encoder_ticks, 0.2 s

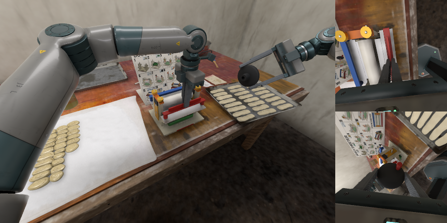R joints 99 61 -90 75 -33 81 -123, 652 -338 249, 6 84 -54, -67 -37 -65, 89. L joints 105 5 -95 82 -75 88 15, 600 -82 145, 0 0 -100, -88 -47 0, 5. Torso joints 603. Base. Head 0 42. Camera 140 -3 515, 74 0 -67, 0 -100 0
3178,2744,1027,2897,1668,2965,649,89,3242,2101,968,2982,1197,3051,2214,5,603,0,0,2048,2048,2525

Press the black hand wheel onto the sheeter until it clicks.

3178,2744,1028,2897,1668,2965,649,79,3236,2102,965,2986,1192,3045,2217,0,603,0,0,2048,2046,2525
